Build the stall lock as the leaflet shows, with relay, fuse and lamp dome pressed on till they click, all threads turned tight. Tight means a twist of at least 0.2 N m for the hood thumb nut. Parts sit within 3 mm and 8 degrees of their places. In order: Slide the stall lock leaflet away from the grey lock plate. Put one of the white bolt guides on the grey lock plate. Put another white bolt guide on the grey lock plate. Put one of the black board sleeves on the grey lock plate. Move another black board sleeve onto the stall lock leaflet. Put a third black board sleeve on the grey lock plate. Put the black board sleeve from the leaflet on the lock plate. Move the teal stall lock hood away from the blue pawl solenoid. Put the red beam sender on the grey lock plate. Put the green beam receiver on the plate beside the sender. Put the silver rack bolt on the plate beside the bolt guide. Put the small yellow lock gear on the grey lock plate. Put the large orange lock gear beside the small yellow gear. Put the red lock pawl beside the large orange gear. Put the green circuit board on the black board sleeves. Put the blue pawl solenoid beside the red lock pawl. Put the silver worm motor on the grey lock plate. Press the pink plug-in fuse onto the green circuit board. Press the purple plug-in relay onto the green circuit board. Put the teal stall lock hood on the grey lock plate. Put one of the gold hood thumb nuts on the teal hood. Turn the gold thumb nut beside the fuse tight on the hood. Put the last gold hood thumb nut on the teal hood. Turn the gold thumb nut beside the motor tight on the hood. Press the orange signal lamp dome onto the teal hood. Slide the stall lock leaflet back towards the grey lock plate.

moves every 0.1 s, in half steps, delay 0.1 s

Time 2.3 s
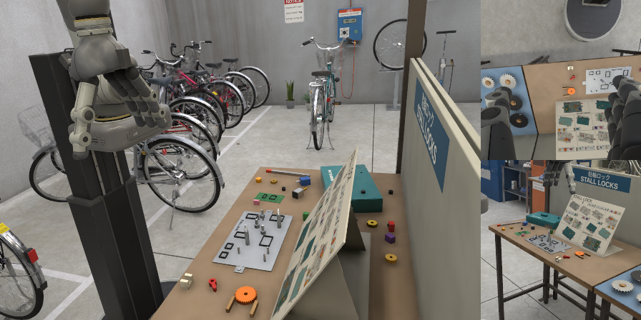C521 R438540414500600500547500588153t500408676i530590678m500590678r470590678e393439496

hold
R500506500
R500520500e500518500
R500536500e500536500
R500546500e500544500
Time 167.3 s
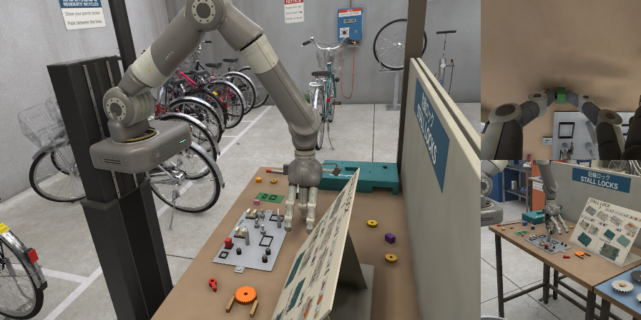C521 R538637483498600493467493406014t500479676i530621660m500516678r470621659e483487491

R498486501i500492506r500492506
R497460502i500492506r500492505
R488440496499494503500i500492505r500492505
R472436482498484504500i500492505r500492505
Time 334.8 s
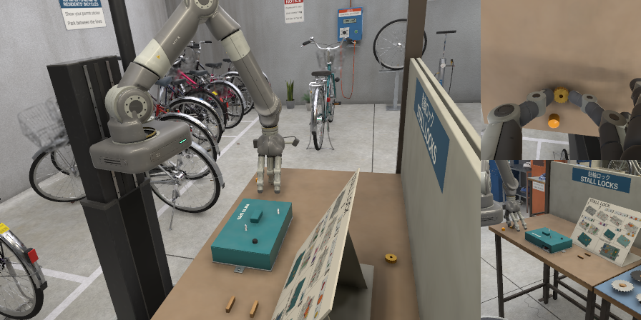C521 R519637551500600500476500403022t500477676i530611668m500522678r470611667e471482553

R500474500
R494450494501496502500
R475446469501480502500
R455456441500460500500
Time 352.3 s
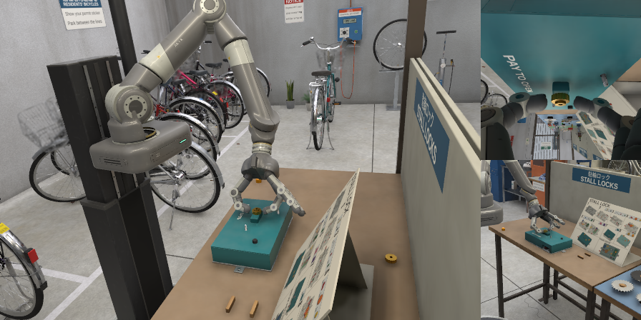C521 R500626470481576438594495466038t500468658i530624657m500529660r470624657e478491556

R500504500471500514500
R500502500477500512500
R500502500484500508500
R500502500
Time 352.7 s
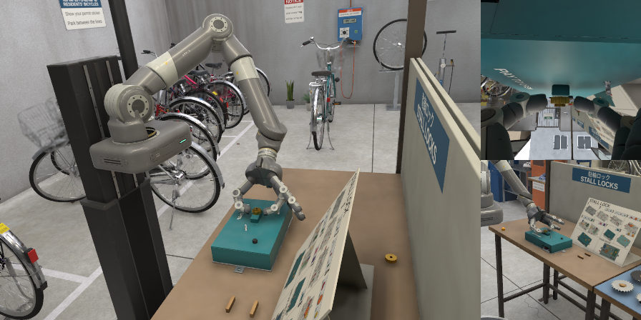C521 R500626470474559424594498466038t500468658i530624657m500529660r470624657e480507569

R500500500498500501500
hold
hold
R500502500t500503500m500497500
Rt500506500m500495500
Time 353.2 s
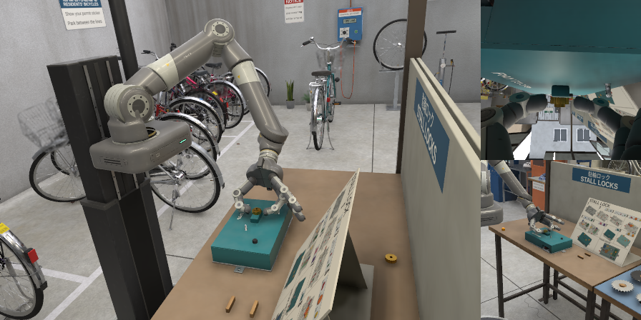C521 R500626469473556422594498466038t500468658i530624657m500529660r470624657e480509570

R499502498m500495500
Rm500495500
Rt500503500m500495500
Rm500495500
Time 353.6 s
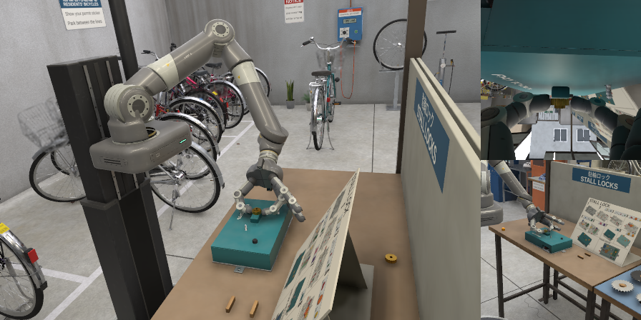C521 R500626469472556422594498466027t500473658i530624657m500524660r470624657e481510570

Rt500503500m500495500
Rt500499499m500499499
Rt500501499i500497503m500497498r500497503
Ri500493506m500496497r500493506
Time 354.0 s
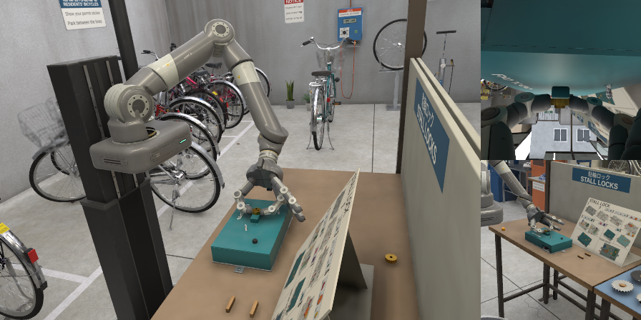C521 R500626469473556422594498466023t500474658i530624657m500521660r470624657e481510570

R500498500t500503499m500495498
Ri500492506r500492506
R500496500i500492506r500492506
R500494500t500504499i500492506r500492506
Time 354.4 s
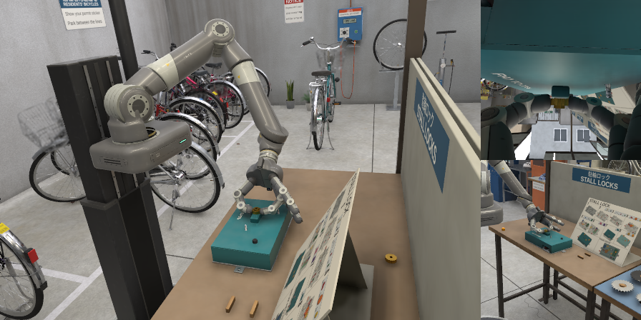C521 R500626469473556422594498466022t500474658i530616664m500519659r470616664e481509570

R500492500i500492505r500492505
R498490501
R498490501
R499492498i500495503r500495503
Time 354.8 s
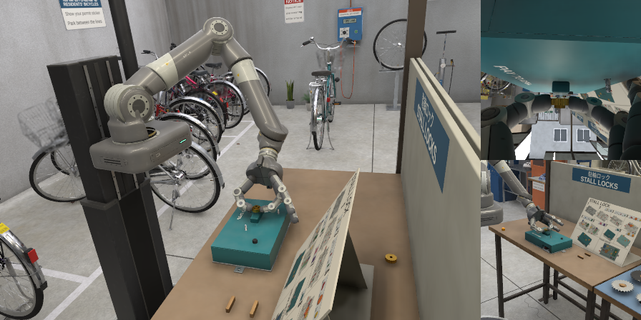C521 R500624470473556422594498466022t500475658i530607670m500520660r470607670e480508570

Ri500494503r500494503
hold
hold
R501498502504500500500
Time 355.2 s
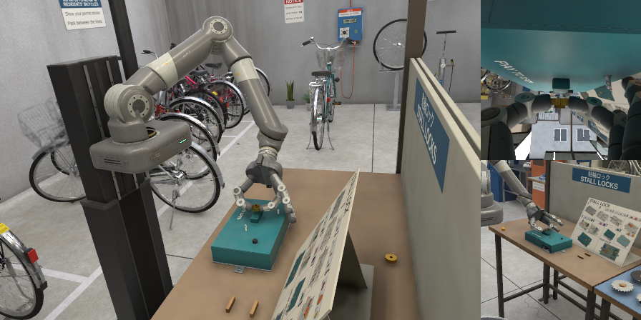C521 R500624469473556422594498466022t500475658i530601673m500520660r470601673e480507570

R500498500509500496500
R499498498517500494500
R500498500525498491500
R500498500528500489500
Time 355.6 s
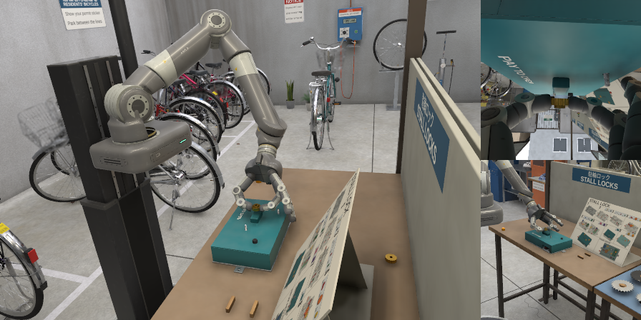C521 R500624470475564427594499466022t500475658i530600673m500520660r470601673e479502566

R499498498528500489500
R499498498531500489500
R500498500533500488500
R500498500533500488500
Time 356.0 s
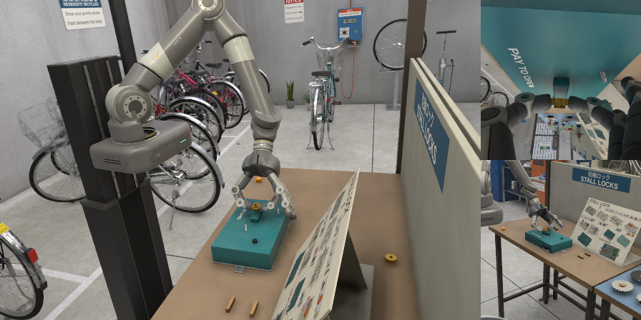C521 R500624470480578441594499466022t500475658i530600673m500520660r470601673e477487551

R500498500531500489500
R500498500530500488500
R499498498530500488500
R499498498531500489500
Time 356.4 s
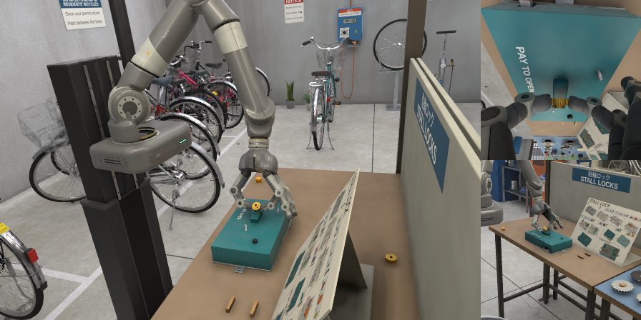C521 R500624471489592464594498466022t500475658i530601673m500520660r470601673e473475531

R499498498533500488500e467470402
R500500500531500489500
R500500500530500490500e468484411
R499498498528500489500e468490414
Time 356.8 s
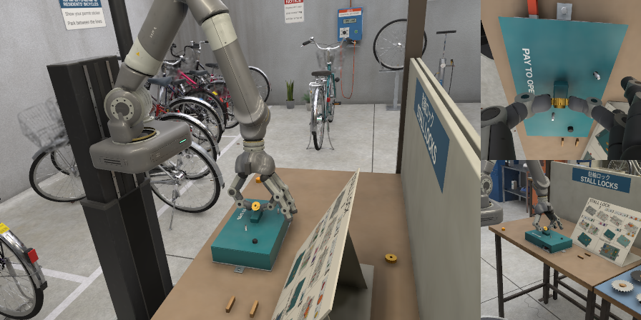C521 R500624471496599485594499466022t500475658i530601673m500520660r470601673e467468510

R499500498530500488500e467494416
R500500500531500489500
R500500500531500489500e472506420
R500500500533500488500
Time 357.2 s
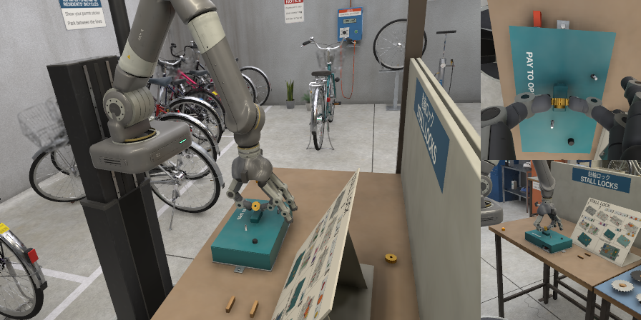C521 R501624471504600507594498466022t500475658i530601673m500520660r470601673e460467493

R499502503533500488500
R500502500533500488500
R500502500533500488500e476526425
R499502503535500487500
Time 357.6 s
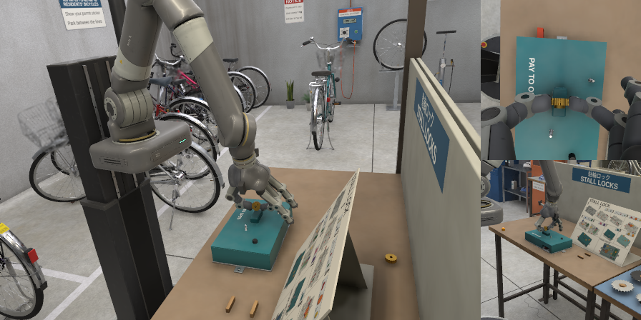C521 R501623472512595529594498466022t500475658i530601673m500520660r470601673e454469476

R499502503533500488500
R500500500533500488500
R500500500533500488500
R500502500533500488500
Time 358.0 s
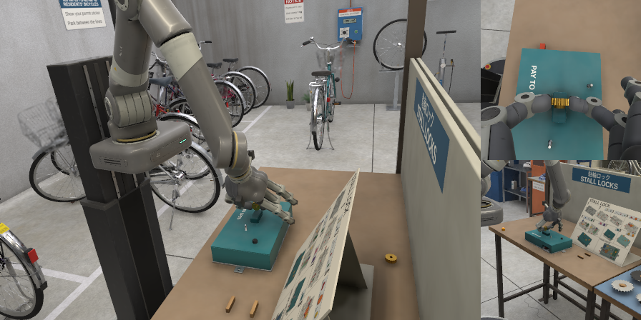C521 R501623472520584551594498466021t500475658i530601673m500520660r470601673e449476461

R500502500533500488500
R500502500531500489500
R500502500531500489500
R500502500531500489500
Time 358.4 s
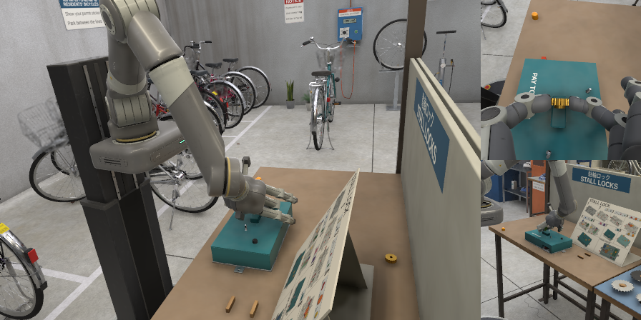C521 R501623473526568569594498466021t500475658i530601673m500520660r470601673e445487448

R500502500530500488500
R498502501530500488500
R498502501528500489500
R500502500523500492500
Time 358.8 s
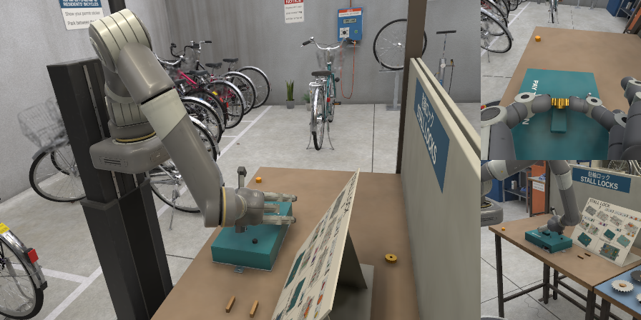C521 R501623473531547582594498466021t500475658i530601673m500520660r470601673e441500436

R500502500516500495500
R500502500508500497500
R500500500
hold
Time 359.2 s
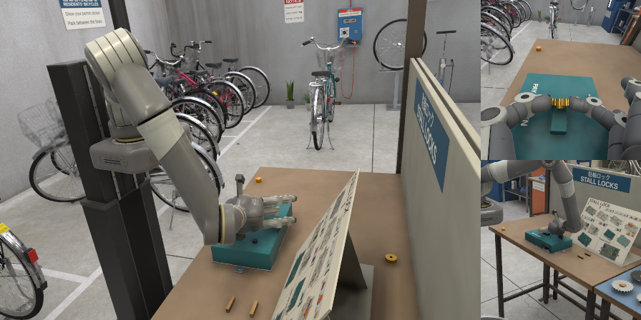C521 R501623473532538587594498466021t500475658i530601673m500520660r470601673e439508431

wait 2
R501502502
R501504502
R500504500
R500504500
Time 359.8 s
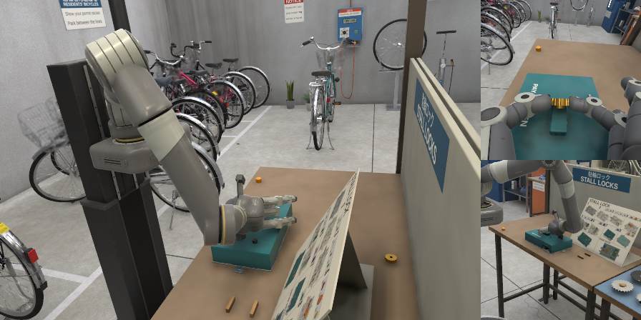C521 R502624473532538587594498466021t500475658i530601673m500520660r470601673e439509430

R500504500
hold
R500502500
hold
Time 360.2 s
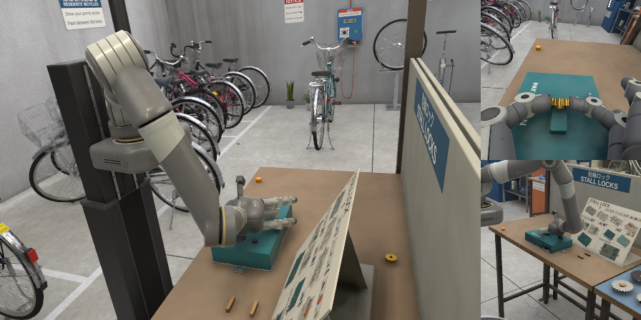C521 R502624473532538587594498466021t500475658i530601673m500520660r470601673e439509430

hold
hold
Rt500502499m500498500
Rt500499500m500499500
Rt500498500m500501500
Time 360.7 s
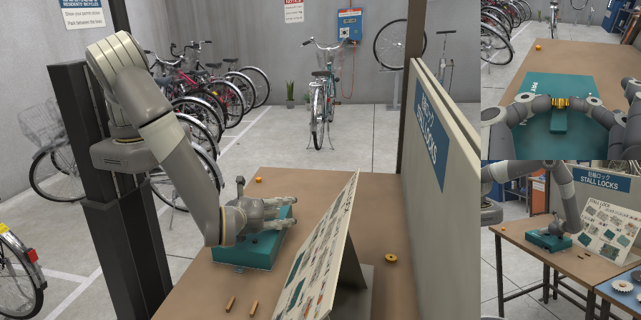C521 R502625473532538587594498466022t500475658i530601673m500520660r470601673e439510430

Rt500497500m500503499
Rt500496500m500504499
Rt500497500
Rt500499500i500509495m500503500r500509495
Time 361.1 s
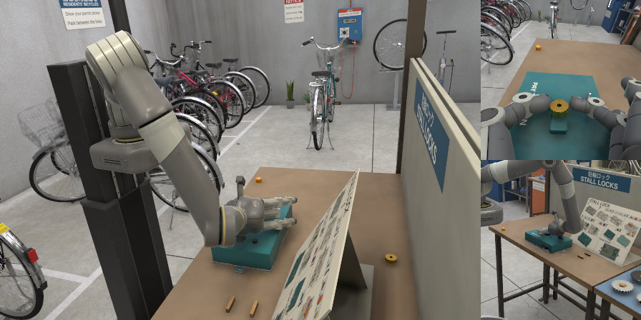C521 R502625473532538587594498466028t500472658i530601673m500523660r470601673e439510430

Rt500501500i500515491r500515491
Ri500518488r500518488
Ri500514490r500514490
Ri500510492r500510492
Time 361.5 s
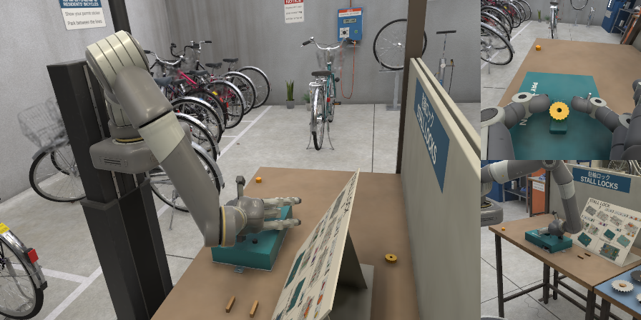C521 R502625473532538587594498466030t500472658i530616664m500525660r470616664e439510430

Ri500506495r500506495
hold
Ri500502498r500502498
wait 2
R498500501t500493500m500508500
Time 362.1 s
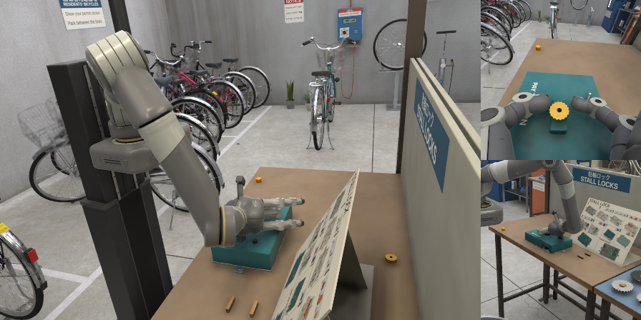C521 R502625473532538587594498466030t500472658i530624657m500525660r470624657e439510430

hold
R498496501
R500490500
R500482500498500501500
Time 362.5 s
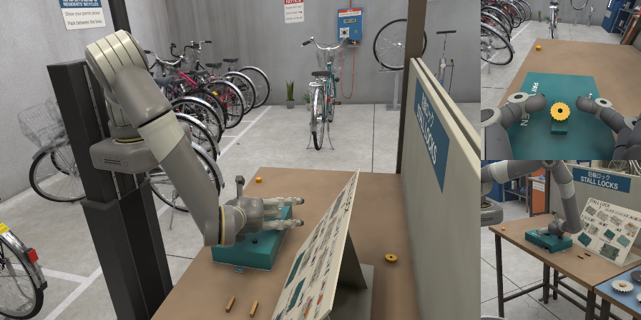C521 R501624473532538587594498466043t500466658i530624657m500533660r470624657e439509430

R500476500493500504500
R501472502487500506500
R501470502480500506500
R501476502478500507500
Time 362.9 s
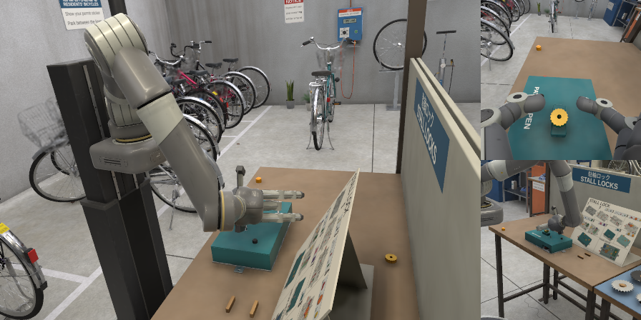C521 R501619473531545584594499466045t500465658i530624657m500533660r470624657e439502434

R499484503481500508500
R500492500489500505500
hold
R499500498
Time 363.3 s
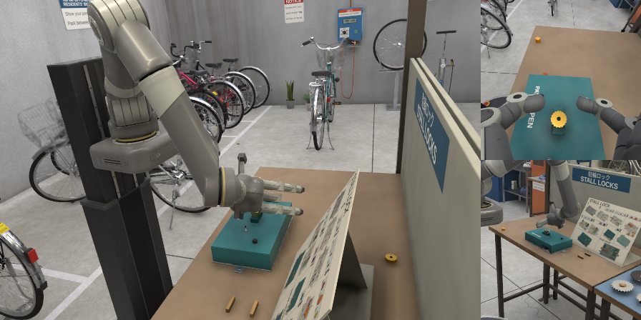C521 R501616473529556578594498466045t500465658i530624657m500533660r470624657e440491442

R500500500500500500500
Rt500499501m500500501
Rt500493508m500507507
Rt500478517m500524517
